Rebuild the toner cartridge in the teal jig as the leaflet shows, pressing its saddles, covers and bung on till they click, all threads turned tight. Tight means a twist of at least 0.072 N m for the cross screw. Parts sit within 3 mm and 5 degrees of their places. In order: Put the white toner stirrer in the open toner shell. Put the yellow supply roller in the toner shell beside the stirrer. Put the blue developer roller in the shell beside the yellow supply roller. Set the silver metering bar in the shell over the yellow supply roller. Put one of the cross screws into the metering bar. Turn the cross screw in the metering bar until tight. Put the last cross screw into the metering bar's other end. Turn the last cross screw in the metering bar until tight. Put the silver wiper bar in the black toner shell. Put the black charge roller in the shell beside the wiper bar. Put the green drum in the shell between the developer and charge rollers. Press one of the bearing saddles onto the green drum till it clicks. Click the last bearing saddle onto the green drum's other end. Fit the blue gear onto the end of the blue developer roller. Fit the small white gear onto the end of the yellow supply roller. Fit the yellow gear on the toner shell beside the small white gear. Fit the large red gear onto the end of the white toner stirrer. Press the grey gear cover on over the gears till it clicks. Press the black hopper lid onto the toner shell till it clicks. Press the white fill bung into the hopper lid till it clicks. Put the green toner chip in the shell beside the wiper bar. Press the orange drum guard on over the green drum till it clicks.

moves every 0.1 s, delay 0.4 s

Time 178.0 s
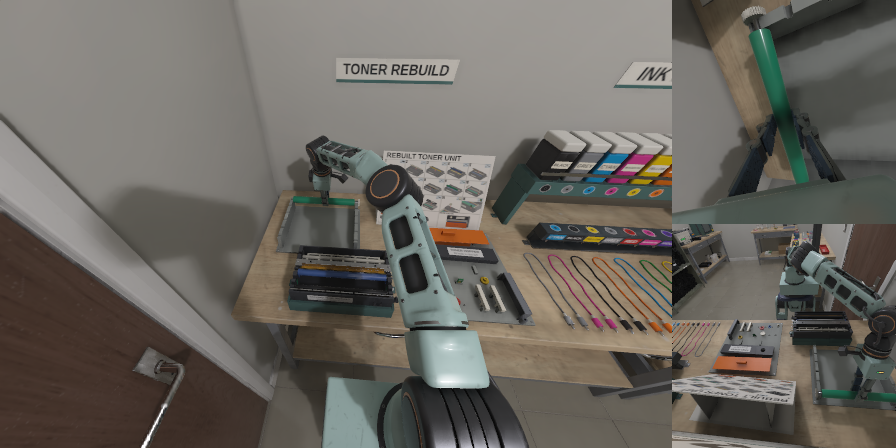C545 R490648441503595532492532406029e531569343

R508489460499500500500e532464485
R510492452498500499500e532465482
R510492449
R509492448
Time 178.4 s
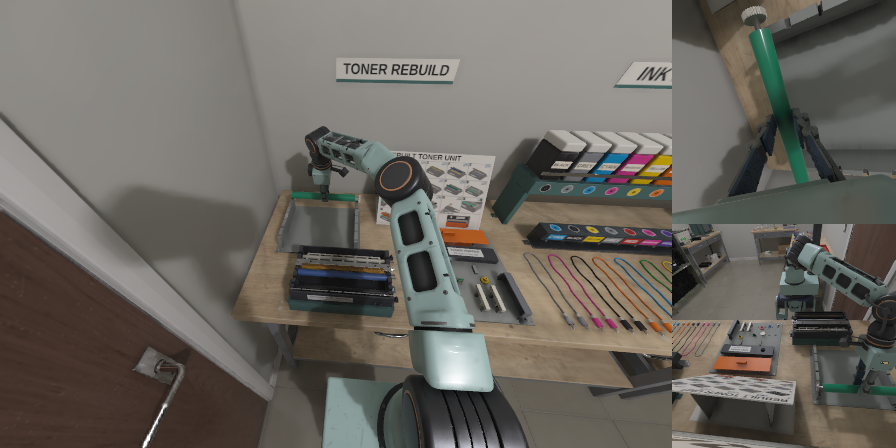C545 R491639437503595532492532406029e535562341

R509491449497500499500
R509491449e517472475
R509491450
R510492450498500500500
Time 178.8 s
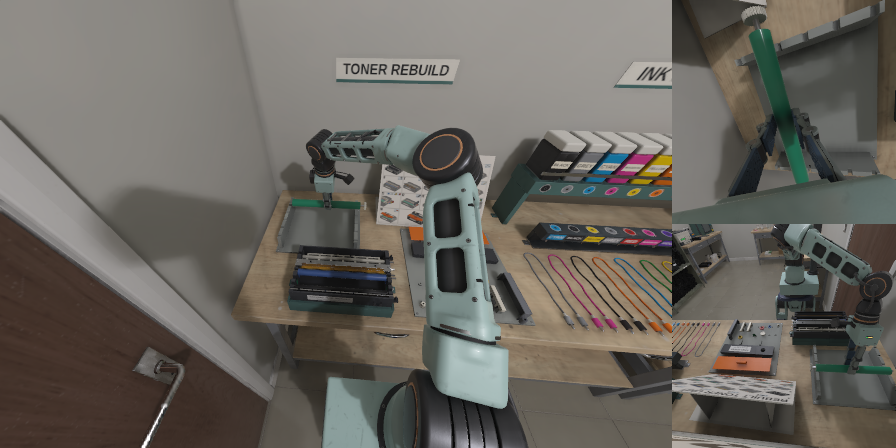C545 R494635418503595531492532405029e548546333

R509491450
R508491451498501499500e507475470
R508491450
R508491451498500499500
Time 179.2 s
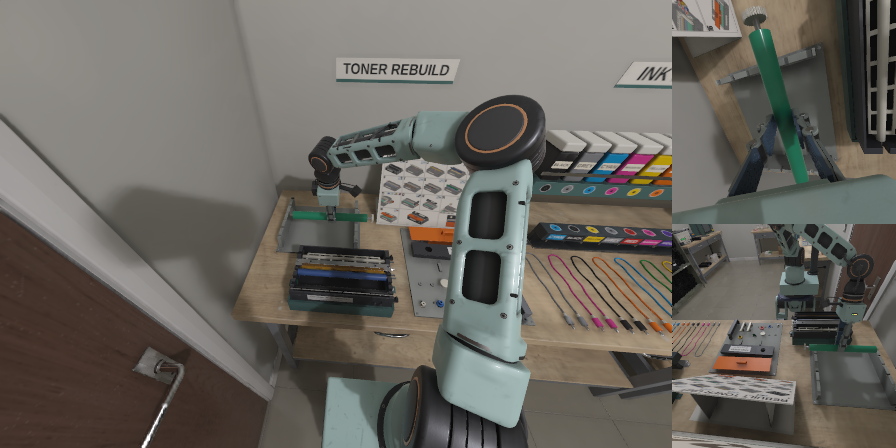C545 R498631396504595530493530405029e556532321

R508491451
R508491451498500500500e501479460
R508491451498500500500e501481458
R507492455498500500500e500485460
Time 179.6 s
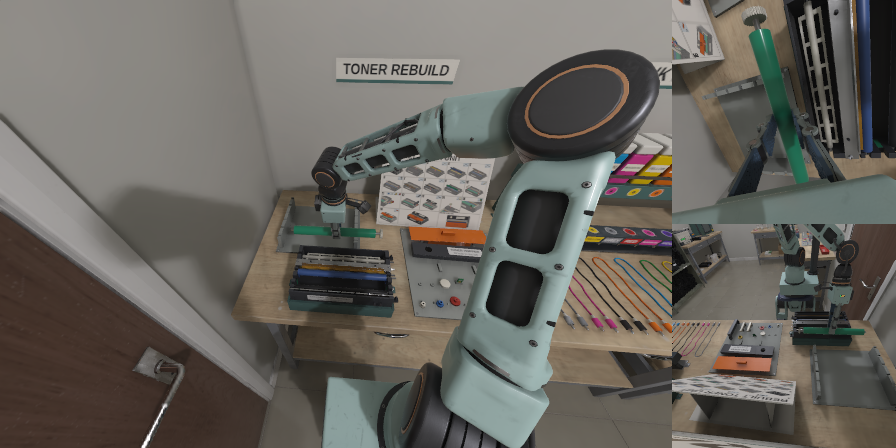C545 R502628374505596529492529405029e559519306

R506496460498500499500e501490467
R505504470e500494480
R503512480e496497492
R500517490e491499502
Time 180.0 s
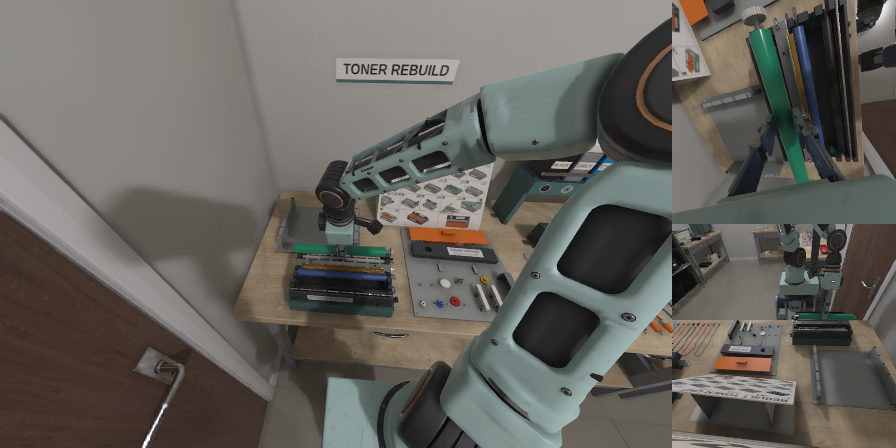C545 R505625353506596527493528404029e558509287

R499517496e488499506
R499510499e493500505
Re498501502
hold
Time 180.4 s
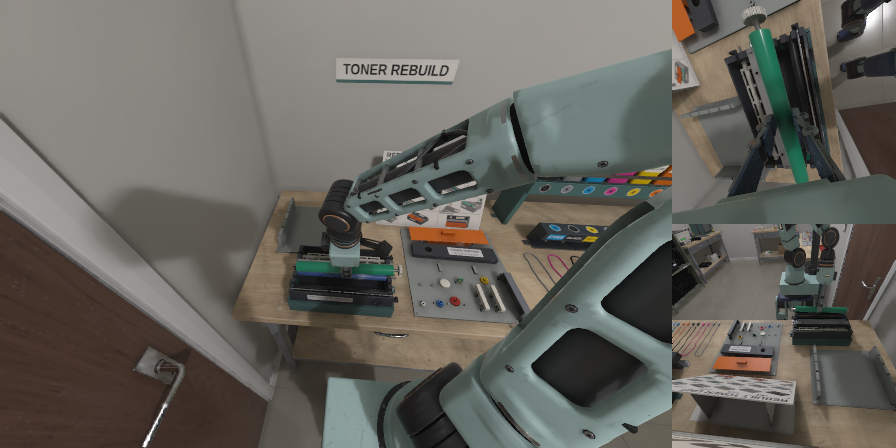C545 R508627339507596526493526404029e557505277

hold
R499505501500500501500
R498510502
R496511501501499501500
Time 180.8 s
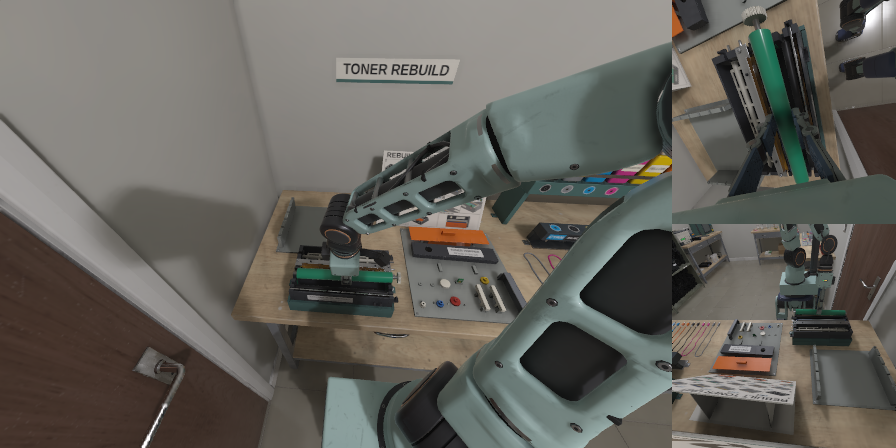C545 R508632338507596526493526404029e554505279

R496510500
R498509500500500501500
R500509500500500502500
R501509500500500503500
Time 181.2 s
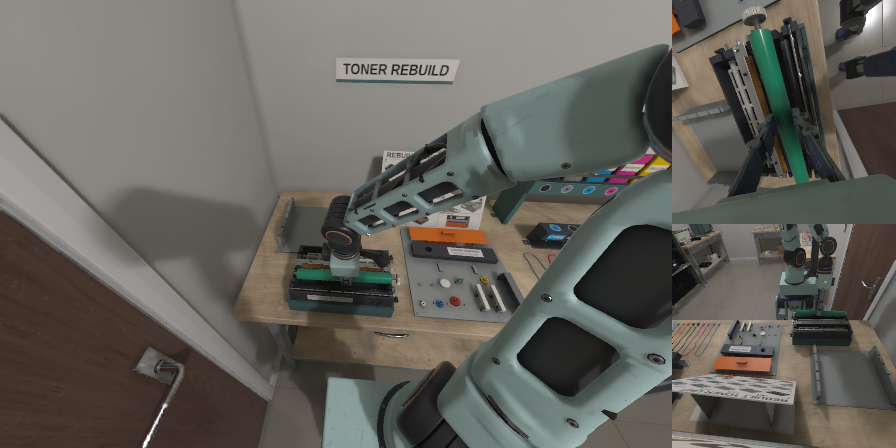C545 R507634338506597525493526404029e553505281

R501508500500500503500
R501505500500500502500
hold
hold
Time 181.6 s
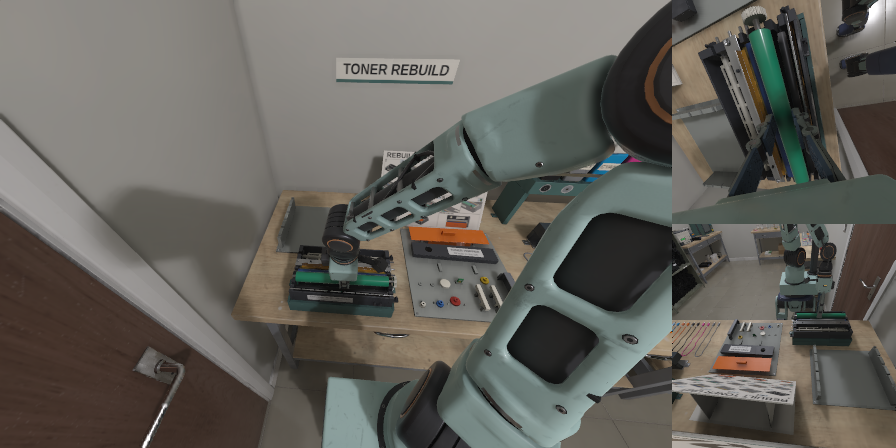C545 R506638338504596526493526404029e552506284

R500501500500500500510
R500498500500500500506
R500489497
R501479494500501500500
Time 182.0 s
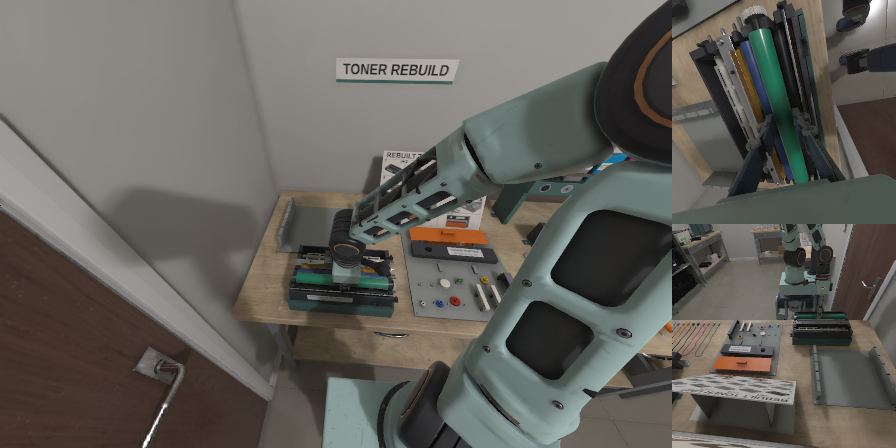C545 R507640338501596526492526404029e553507285

R506475492500503500500
R512477494499505501495
R524486496498509502500
R535495498498514502500
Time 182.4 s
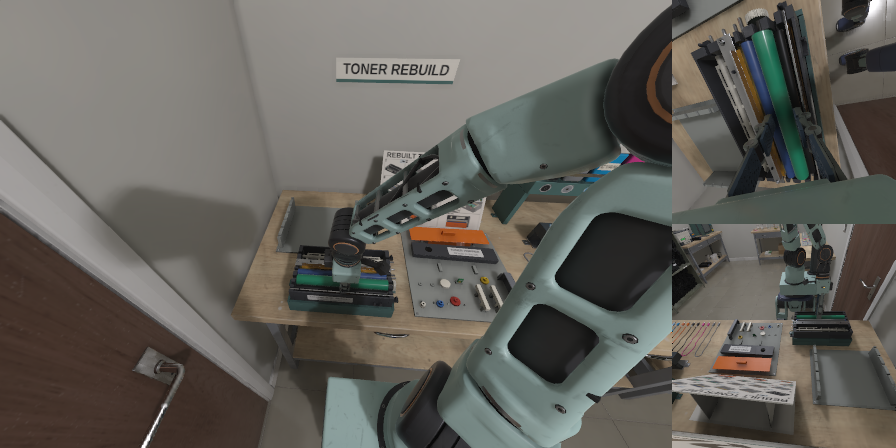C545 R507638338501597526492526404035e553506282

R544501499498519502500
R549504500497521503500
R552506500497522503500
R553507500497522502500
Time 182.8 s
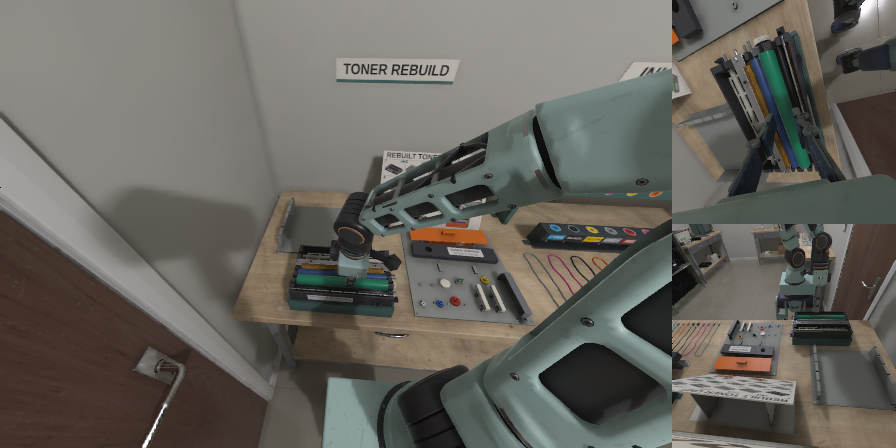C545 R512629335502597525484525405030e560505272

R552506500497522502500
R551506501497522502500
R552506501497523502500
R553506500497523502500
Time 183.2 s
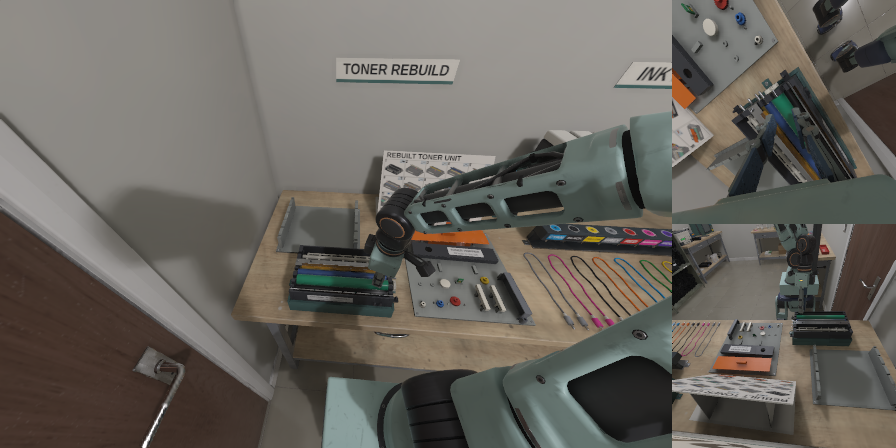C545 R533630335504598520455520413030e570508265

R553505500497522502500
R552505501498521502500
R552506501497522502500
R552506501497523502500e517511503
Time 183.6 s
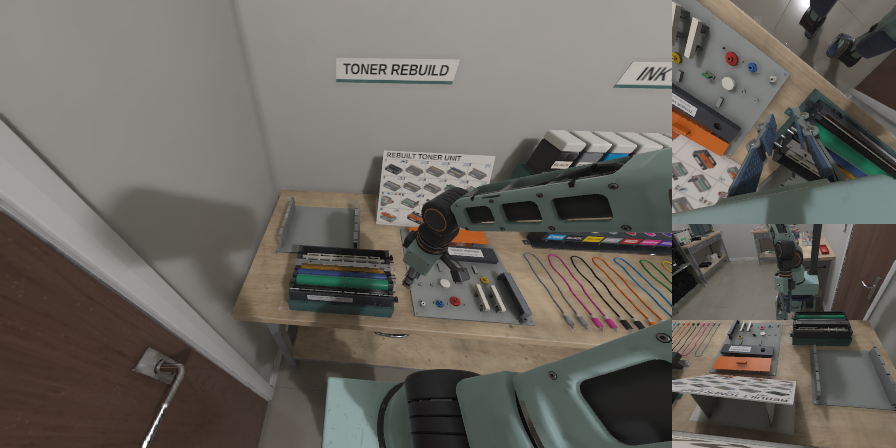C545 R556633335505599514428513432030e576510261

R552506501497522501500e519513503
R551506501497521501500
R551506501497521502500
R546508501498520502500
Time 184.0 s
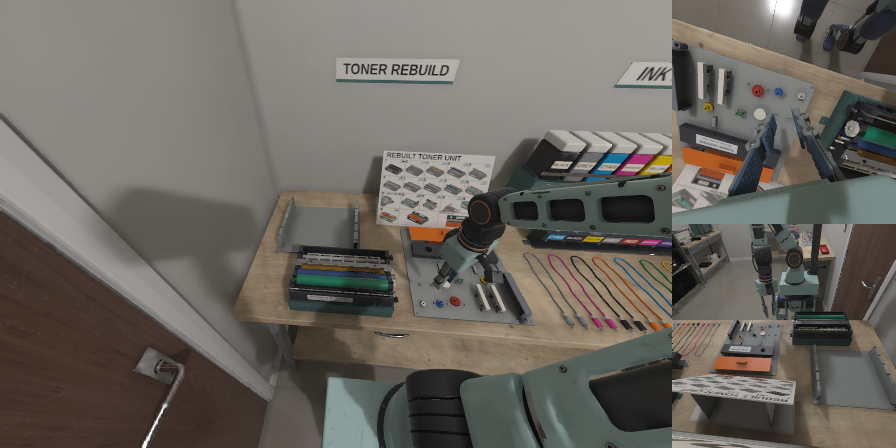C545 R579636335504600508409507459030e583514259

R536513501498515501500
R524519500499510500500e516515508
R513522501499506499500e514514507
R505521500500503499500e509511507
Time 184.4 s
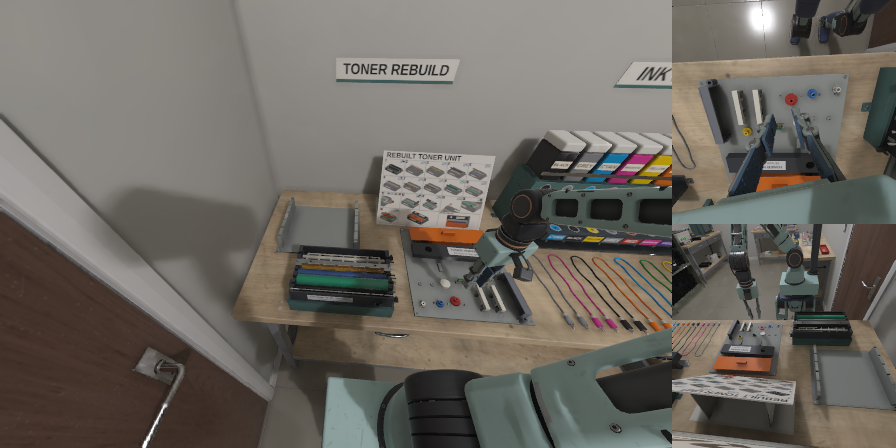C545 R601638335501600502400501490030e592520261

R501513501
R500504500
hold
hold
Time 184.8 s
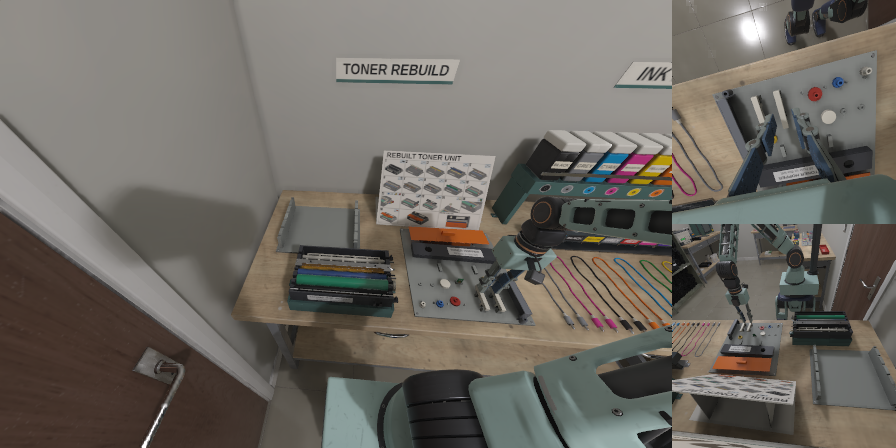C545 R613646335499600499400500508030e600527264

hold
hold
hold
R501507500501500500491
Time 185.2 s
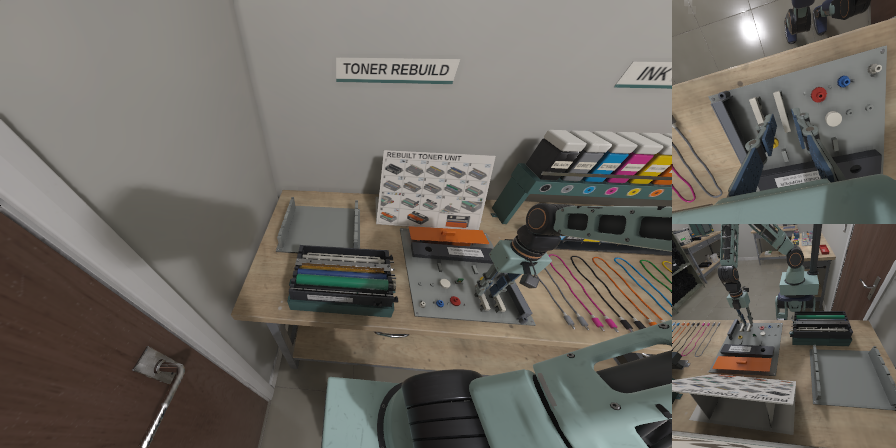C545 R613649335500600500400500509030e601528265

R502514500
R501517500
R501515500
R500508499
